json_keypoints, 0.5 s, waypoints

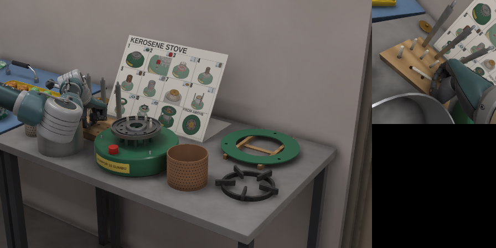R 545 -212 24, 0 0 -100, 99 17 0, 0, tips 18 38 107, 19 54 108, 6 43 70, -10 41 62, -22 40 56. Base. Camera -742 -1520 840, 75 53 -40, 58 -81 1
{"arm": {"points": [545.4, -212.5, 144.1, 535.2, -214.1, 24.1, 554.9, -210.7, 24.1], "thumb": [17.5, 37.9, 106.5], "index": [19.2, 54.1, 107.7], "middle": [6.5, 43.4, 69.7], "ring": [-10.2, 40.8, 62.0], "little": [-21.5, 40.1, 56.3]}, "base": [0.0, 0.0, 0.000]}

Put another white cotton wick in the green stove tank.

{"arm": {"points": [545.6, -212.6, 145.2, 531.1, -215.0, 25.2, 559.5, -210.2, 25.2], "thumb": [17.5, 30.4, 106.7], "index": [17.4, 64.5, 107.6], "middle": [6.5, 43.3, 74.8], "ring": [-10.3, 39.9, 65.5], "little": [-21.8, 39.1, 59.3]}, "base": [0.0, 0.1, 0.000]}
